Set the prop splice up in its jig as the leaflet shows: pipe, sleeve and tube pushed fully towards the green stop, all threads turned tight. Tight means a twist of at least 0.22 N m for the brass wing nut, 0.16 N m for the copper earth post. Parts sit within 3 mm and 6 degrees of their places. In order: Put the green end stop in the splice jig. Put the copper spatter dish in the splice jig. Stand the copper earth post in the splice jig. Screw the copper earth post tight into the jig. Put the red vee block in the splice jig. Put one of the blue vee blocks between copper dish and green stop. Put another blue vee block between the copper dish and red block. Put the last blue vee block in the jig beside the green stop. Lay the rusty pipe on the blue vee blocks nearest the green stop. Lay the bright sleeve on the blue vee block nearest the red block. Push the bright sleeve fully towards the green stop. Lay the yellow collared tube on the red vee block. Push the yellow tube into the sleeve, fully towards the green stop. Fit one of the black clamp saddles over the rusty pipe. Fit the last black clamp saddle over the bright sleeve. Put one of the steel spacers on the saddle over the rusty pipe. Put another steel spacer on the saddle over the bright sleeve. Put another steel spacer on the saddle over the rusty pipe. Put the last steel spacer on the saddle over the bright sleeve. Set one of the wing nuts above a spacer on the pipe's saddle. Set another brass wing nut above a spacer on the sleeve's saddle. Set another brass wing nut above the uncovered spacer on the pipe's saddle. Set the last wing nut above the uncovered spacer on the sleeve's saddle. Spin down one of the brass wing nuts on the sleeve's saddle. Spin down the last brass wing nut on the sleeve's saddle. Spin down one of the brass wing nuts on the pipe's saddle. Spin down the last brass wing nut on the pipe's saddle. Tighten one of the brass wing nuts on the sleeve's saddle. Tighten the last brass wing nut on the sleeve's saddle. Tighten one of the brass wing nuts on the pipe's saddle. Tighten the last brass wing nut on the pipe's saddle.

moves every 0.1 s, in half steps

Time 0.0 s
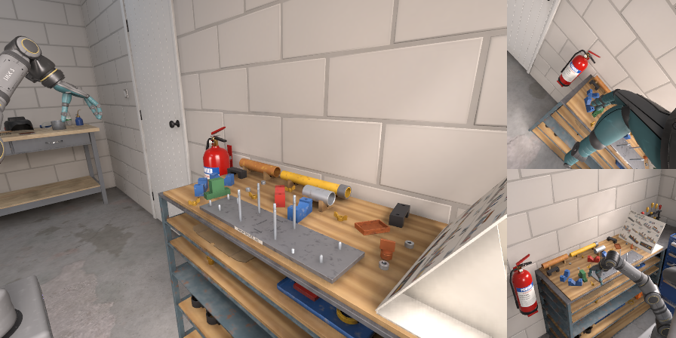C516 R363515471500600500573500568080t513490603i518589604m503590605e346525396

R502500498
R502496498e500496500
R502488498e500490500
R502474500e500478502
R502462500e500462500
R502448500e500456508
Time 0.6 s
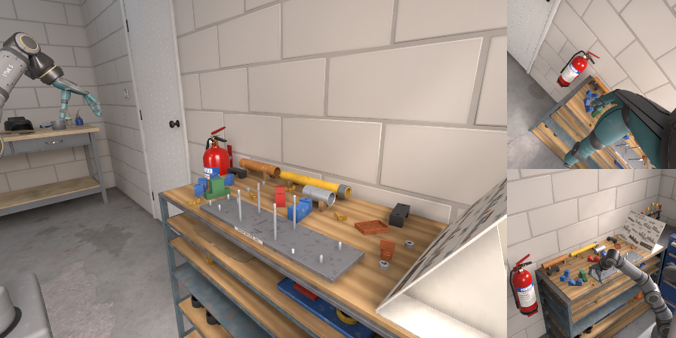C516 R362512471500600500573500568080t513490603i518589604m503590605e346522396

R504436500e499462528
R504434500e499460528
R502436500e499458526
R502442498e500450510
R502442498e500452510
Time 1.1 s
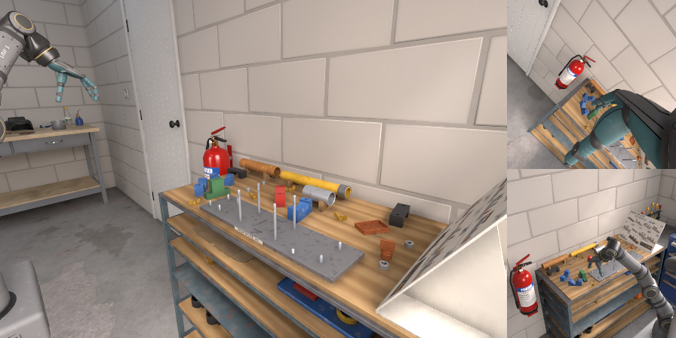C516 R362499471500600500573500568080t513490603i518589604m503590605e346513401

R502448500e500444498
R502446500e500446500
R502444500e500446502
R504442498e500446504
R502444500e500446504
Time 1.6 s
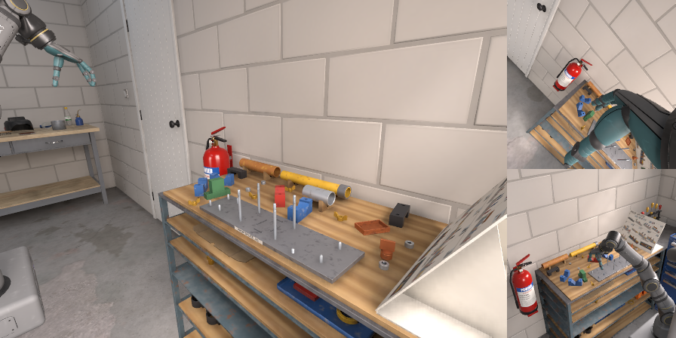C516 R363488471500600500573500568080t513490603i518589604m503590605e346502401

R502444498e500446502
R502446498e500446500
R504446498e500446496
R502446500e500444496
R502446500e500442494
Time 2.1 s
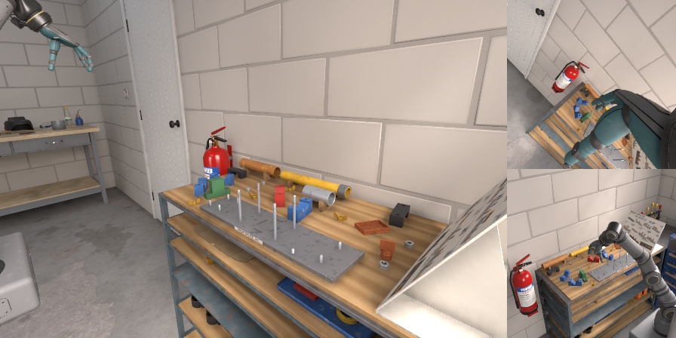C516 R363478471500600500573500568080t513490603i518589604m503590605e346491401

R502446500e500442496
R504448498e501438488
R504454498e501432472
R502466498e502436466
R502478498e501458476
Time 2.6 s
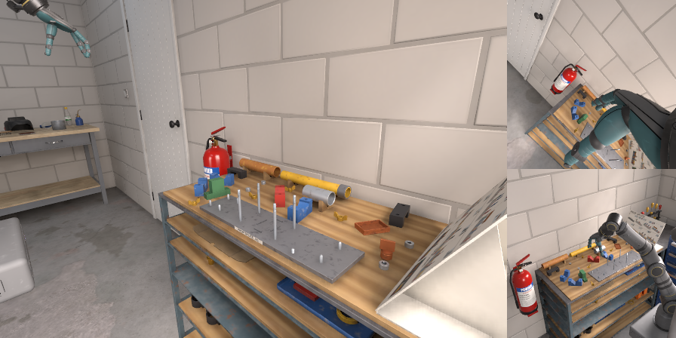C516 R363467471500600500573500568080t513490603i518589604m503590605e346477398

hold
hold
hold
R505502516500484500500t500501501i500499501m500498500
R504506532500468500500t500507501i500493501m500493500
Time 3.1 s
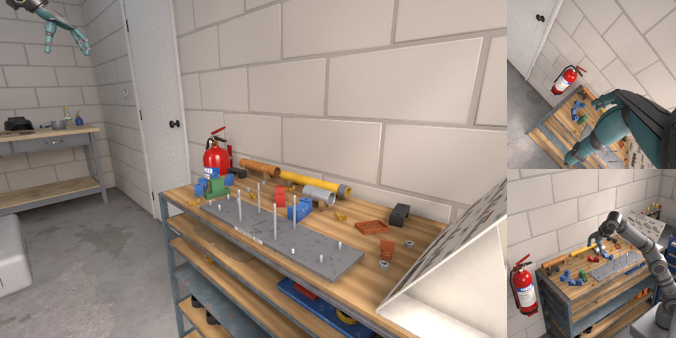C516 R362466472500600500571500571080t513491604i518588605m503589605e346475396

R502526550500450500500t500511501i500488501m500488500
R497550554500442500500t500514501i500490500m500488500
R490582548500440500500t500513500i500494499m500488500
R482608537502444502500t500510500i500493499m500490500
R477626529502446502500t500505500i500497500m500495500
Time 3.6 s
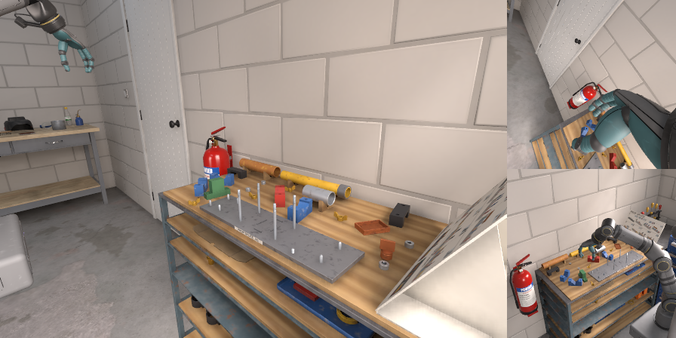C516 R361480482501600499538500593051t513508605i518573606m503571605e349473391

R475634525502448502500t500503500i500496500m500496500
R477636525502448502500t500503500i500499500m500499500
R477636527502448502500t501513498i500492499m500496499
R477634527500448500500t500501500i500497500m500499500
R477634527500448500500t500497500i500499500
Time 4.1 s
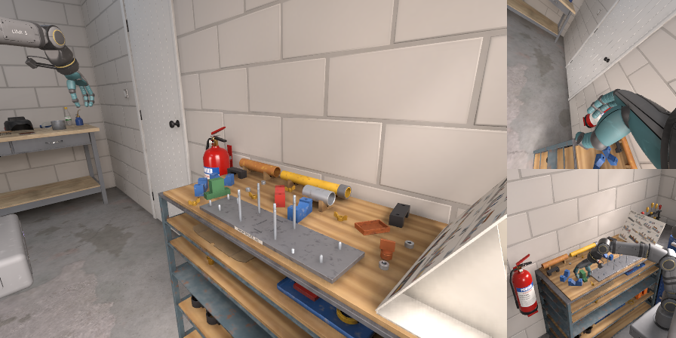C516 R355508488500600500501500600040t513515604i518567605m503568605e349471384

R477634527500448500500
R477634527502448502500
R477634527502448502500t500499500
R477632529502448502500
R479626527500450500500
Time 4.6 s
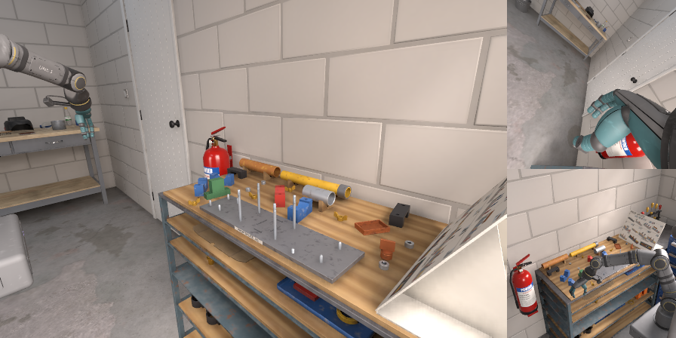C516 R350536494500600500464500593046t513510604i518569605m503568605e354474392

R479618525500454500500
R483594519500462500500
R487568513502472500500
R496538506
R498516502
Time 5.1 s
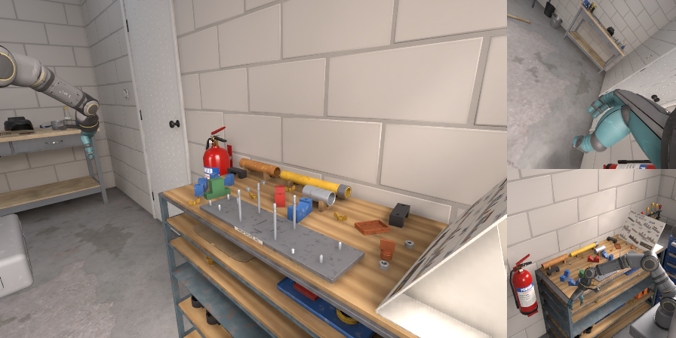C516 R347553497500600500444500583046t513510604i518569605m503568605e360481403

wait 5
R504498498
hold
hold
R502498498
hold
hold
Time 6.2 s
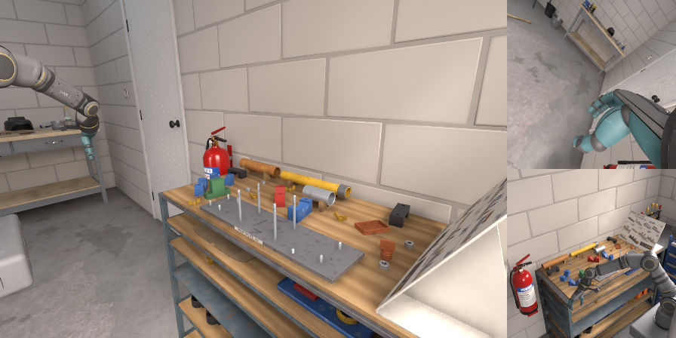C516 R347553497500600501444500583046t513510604i518569605m503568605e360481403

B502499500
B506495500
B513488500
B520482499
B527476499
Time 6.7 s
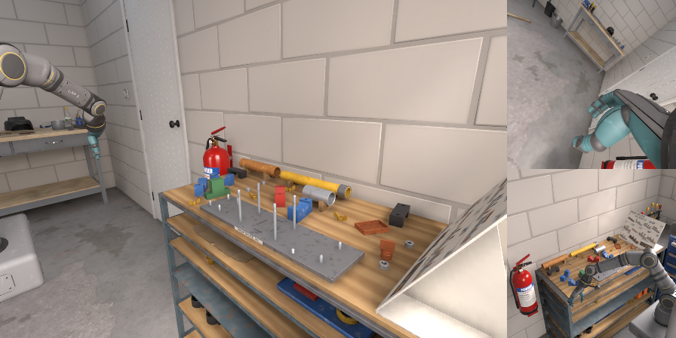C516 R355553497500600501444500583046t513510604i518569605m503568605e366481403

B533471499
B539465499
B544461498
B549457498
B552455498
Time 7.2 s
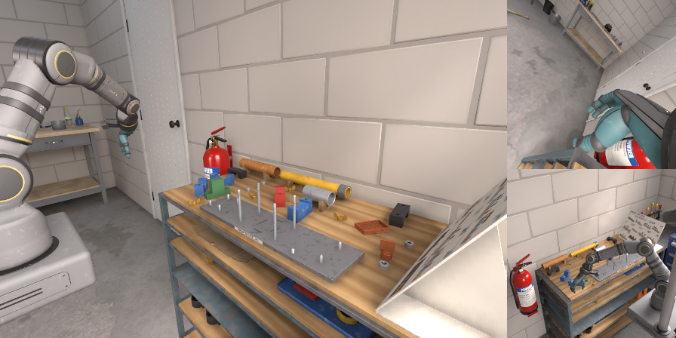C516 R384553498500600501445500583046t513510604i518569605m503568605e394481403

B554452499
B555451498
B556451498
B555452498
B553453499
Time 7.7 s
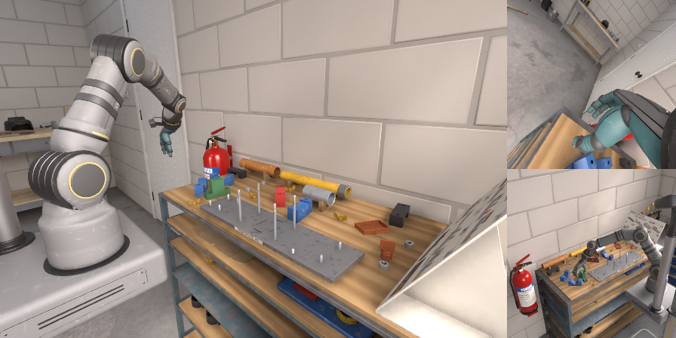C516 R423553499500600500445500584046t513510604i518569605m503568605e431481404

B551454498
B548457498
B544462498
B538467499
B533471499
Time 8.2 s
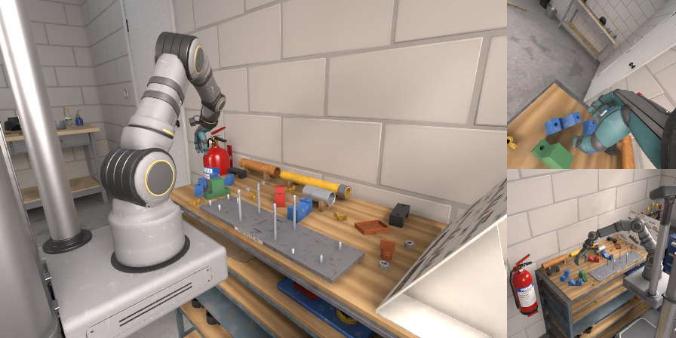C516 R452553499500600500446500584046t513510604i518569605m503568605e463481404

B526476499
B520482499
B512489500
hold
hold
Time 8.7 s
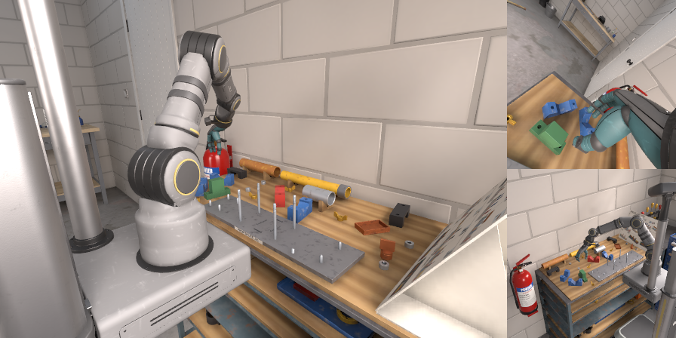C516 R464553499500600500446500584046t513510604i518569605m503568605e475481404

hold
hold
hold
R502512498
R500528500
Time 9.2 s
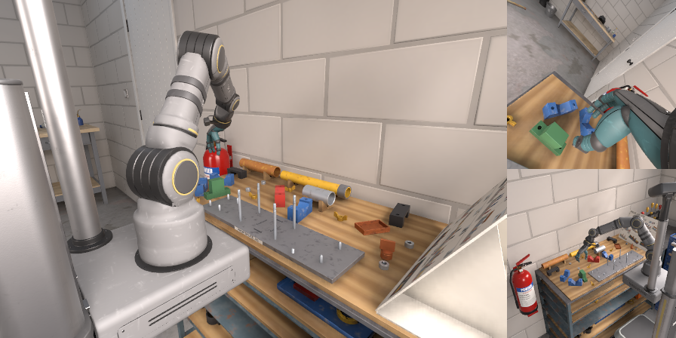C516 R463553499500600501446500584046t513510604i518569605m503568605e475481404

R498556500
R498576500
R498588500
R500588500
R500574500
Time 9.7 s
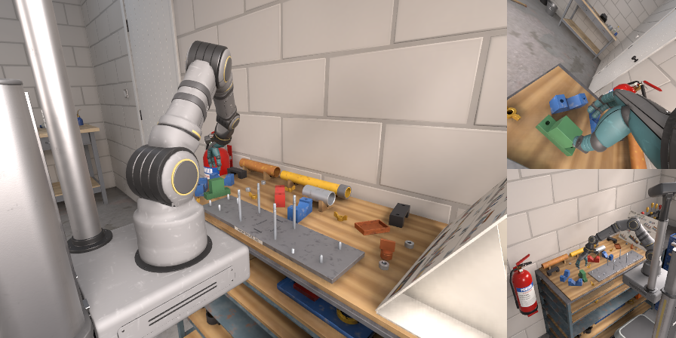C516 R463570499500600500446500584046t513510604i518569605m503568605e478485409

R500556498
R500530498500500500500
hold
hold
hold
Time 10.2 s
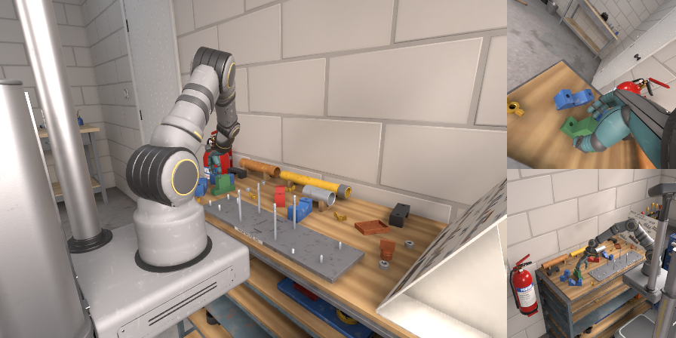C516 R463575499500600500446500584046t513510604i518569605m503568605e480488411

hold
hold
R507496512500498500500
R515492525500494500500
R528484549500490500500
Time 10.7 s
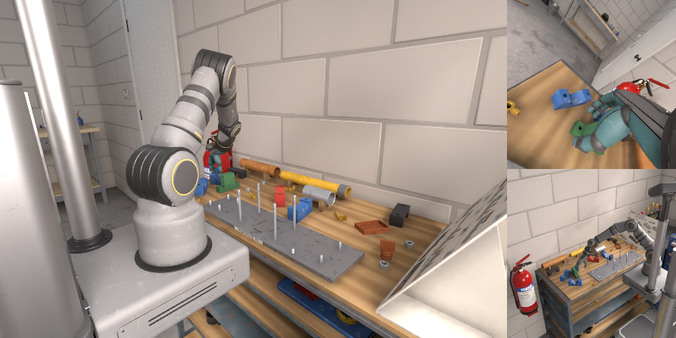C516 R464574502500600500444500583046t513510604i518569605m503568605e480489412

R539480566500488500500
R544484576500486500500
R543492574500486500500
R533508554
R521520531
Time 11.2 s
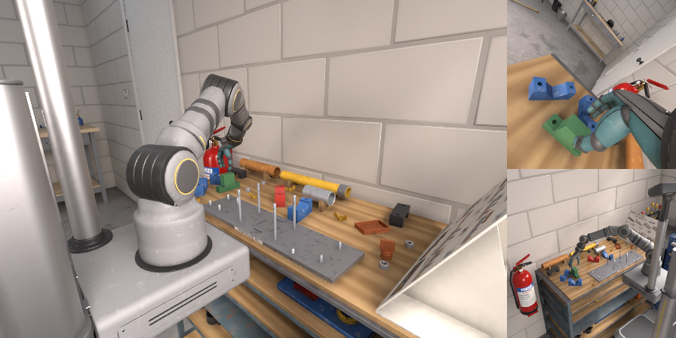C516 R471573515500600499437501578046t513510604i518569605m503568605e481502422

R510520510502498500500
hold
hold
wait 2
R500508498
R500520498
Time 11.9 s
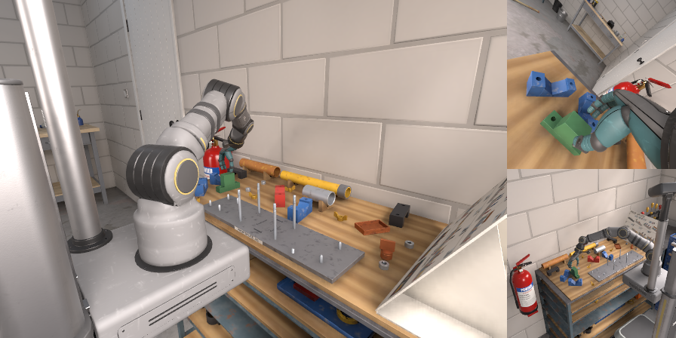C516 R472575516500600500437500577046t513510604i518569605m503568605e482505424

R500536498
R502542498
R502540498
R502532498
hold
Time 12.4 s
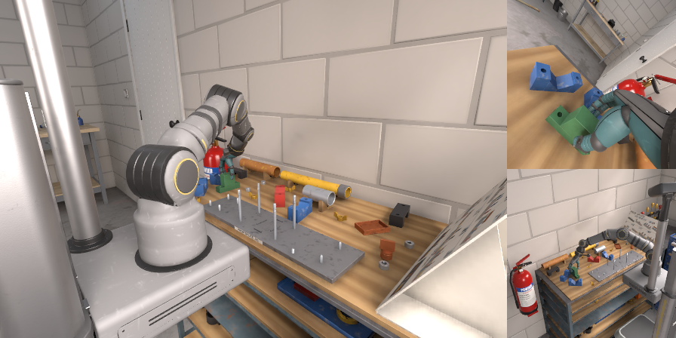C516 R472583516500600500437500577046t513510604i518569605m503568605e483508425

R500508498
hold
Rt500503500i500497500m500497500
Rt500509500i500492500m500492500
Rt500512500i500488500m500488500
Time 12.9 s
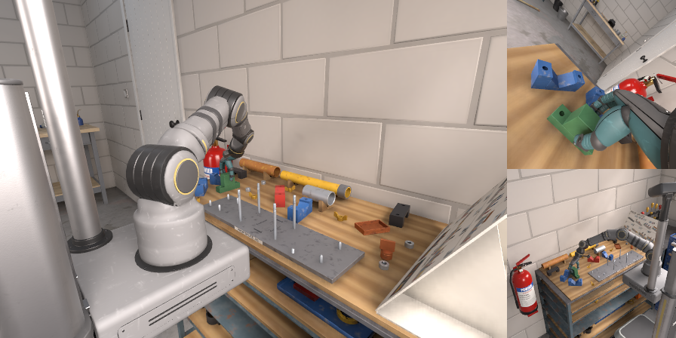C516 R472584516500600500437500577036t513515604i518564605m503564605e483509425

Rt500511500i500488500m500488500
Rt500510500i500489500m500489500
Rt500502499i500497499m500499499
Rt501513496i500493497m500497497
Rt502522492i499488495m500494496
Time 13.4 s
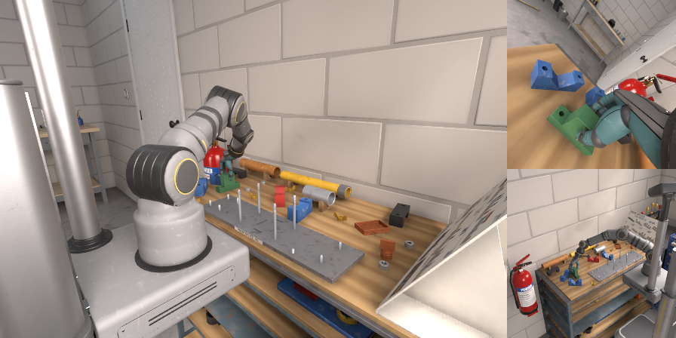C516 R472584516500600500437500577025t513520604i518558605m503558605e483509425

R502496498t502524492i499485495
R502484498i499483495m500490497
R502472500
R502462500
R502460498t502523492i500484495m501491497
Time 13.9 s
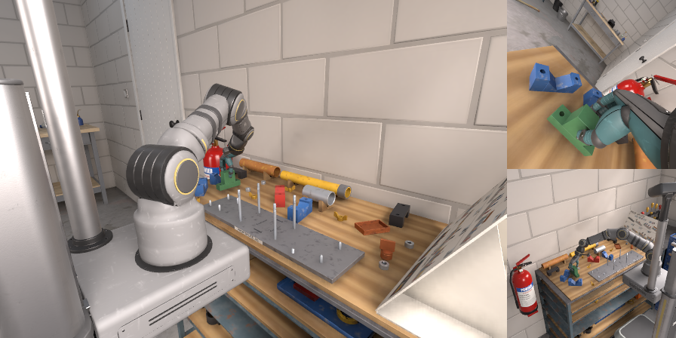C516 R472581516500600500437500577024t513520604i517557605m503558605e483507425

R500468498
hold
hold
hold
hold
R501494484
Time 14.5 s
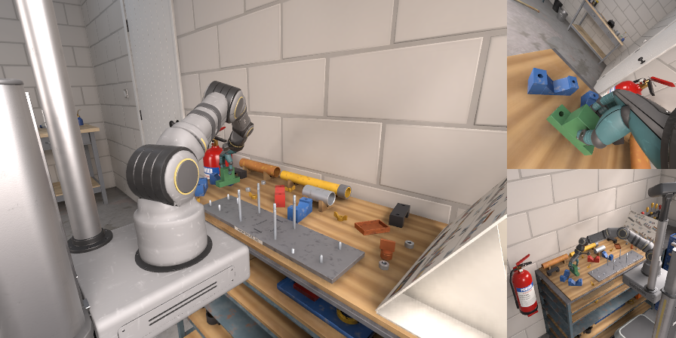C516 R472578516500600500437500577024t513520604i518557605m504558605e482506424

R500490466
R497482438
R494476416500498500500
R491474395
R490472383500496500500
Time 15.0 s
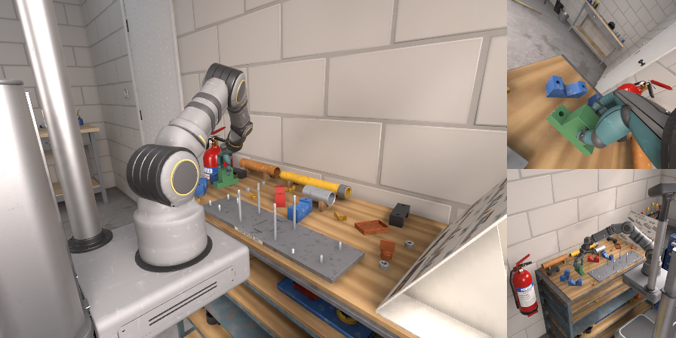C516 R471576506500600500437500577024t513520604i518557605m504558605e485494415

R490472377
R490472375498496500500
R492478381
R491486395498496502500e479450429
R494502426
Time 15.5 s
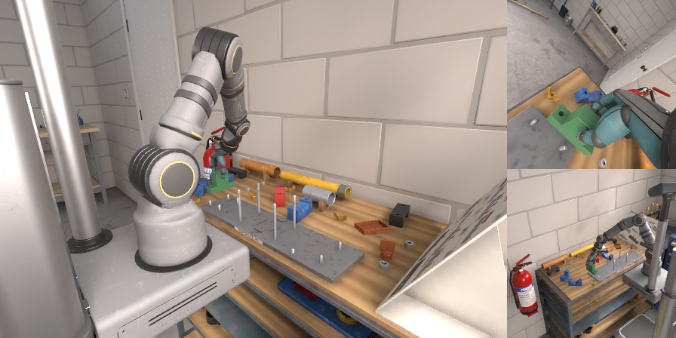C516 R468571480500600501435500576024t513520604i518557605m504558605e484480397

R496516456
R499518480
hold
hold
hold
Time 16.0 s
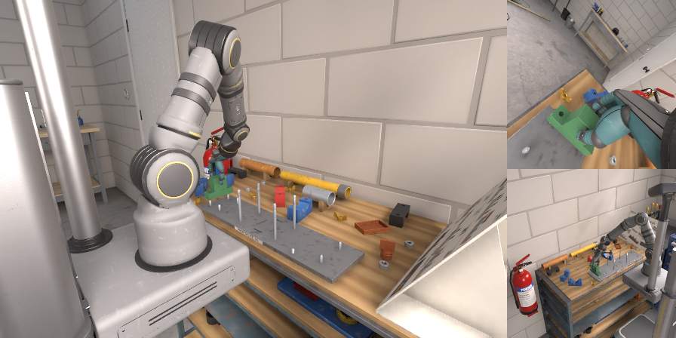C516 R468574474500600500434500575024t513520604i518557605m504558605e484479395

hold
R502500500
R504502502
R504504500
R502504500
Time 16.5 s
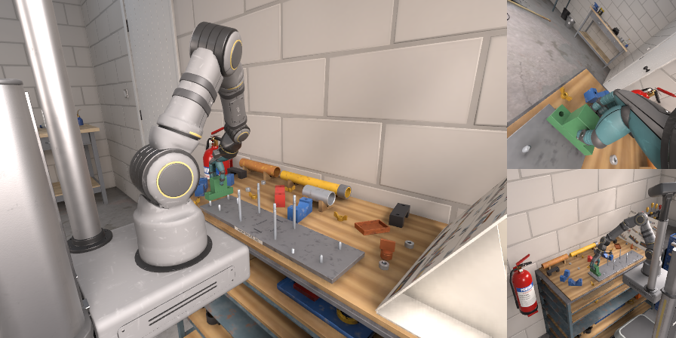C516 R468575475500600500434500575024t513520604i518557605m504558605e484479395

R502506498
R500506500
R502508500
R502508500
R502512498
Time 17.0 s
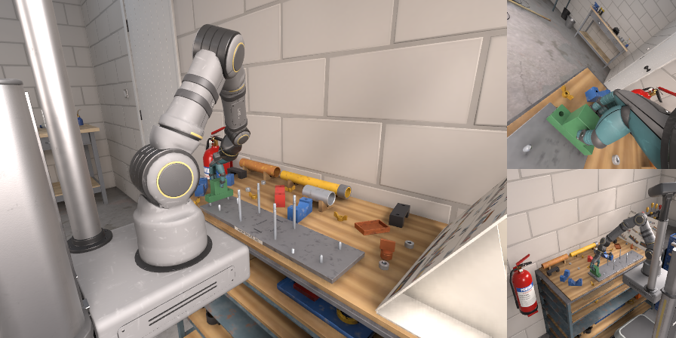C516 R468577475500600500434500575024t513520604i518557605m504558605e485480396

R500516498
R500520498
R500518498
R502512498
R502504498500500498500
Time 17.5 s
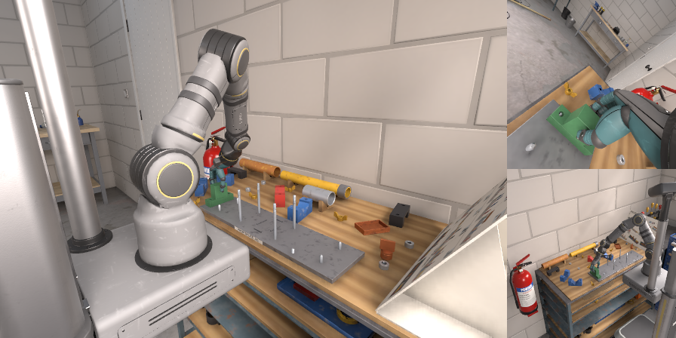C516 R468581475500600500434500575024t513521604i518557605m504558605e487482398

hold
Rt503523492
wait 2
R502502498t501512497i499492498m500495499
Rt499500500i500499500m500499500
Rt500499500i500501500m500501500
R502500500t500499500i500502500m500502500
Rt500498500i500502500m500502500
Rt500497500i500502500m500503500
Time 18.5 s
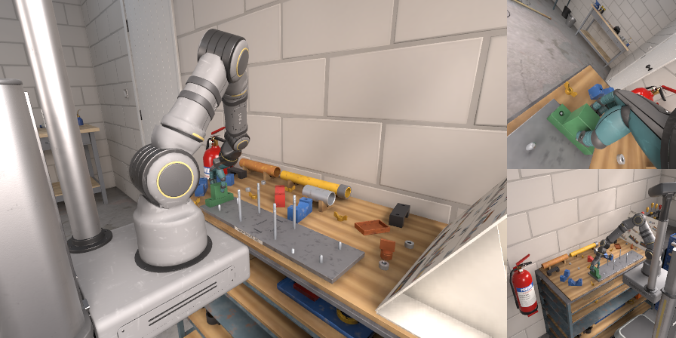C516 R468581475500600500434500575029t513518604i518560606m503560606e487482398

Rt500495500i500504500m500504500
Rt500497500i500503500m500503500
Rt500499500
hold
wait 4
R500488498
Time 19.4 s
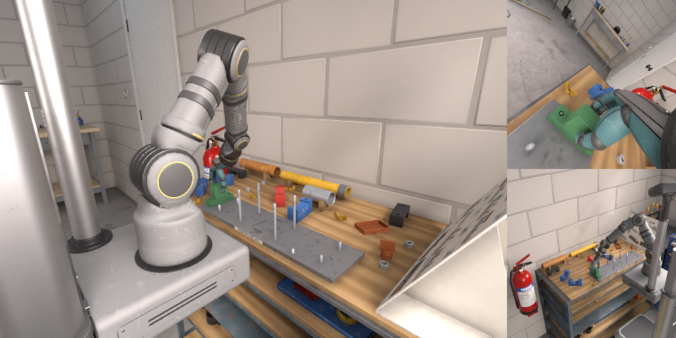C516 R468581475500600500434500575036t513515604i518563606m503564606e487482398

R500472498
R506444496t500495500i500505499m500505499
R514418495500502500500t500489500i500511499m500511499
R541418488500506500500t500486500i500514500m500514500
R577442476500510502500t500489500
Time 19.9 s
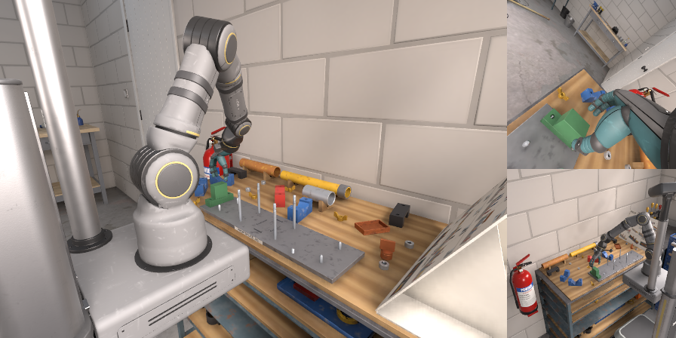C516 R470570474501600500435500576054t512506604i518573605m503573605e482477393

R614474465500514502500
R634492458500516502500
R638498457500516500500
R638500455500518500500
R638500455498518500500
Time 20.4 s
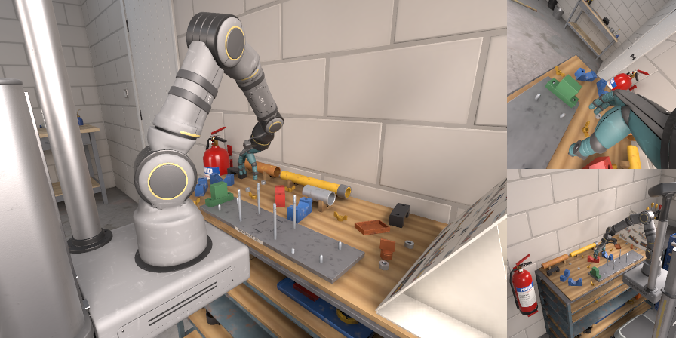C516 R498566465500600500445499583065t512500604i518578605m503578606e486477387

R640500455498518500500
R640500455498516500500
R638498457500516498500
R638498457500516498500
R638500457500518498500
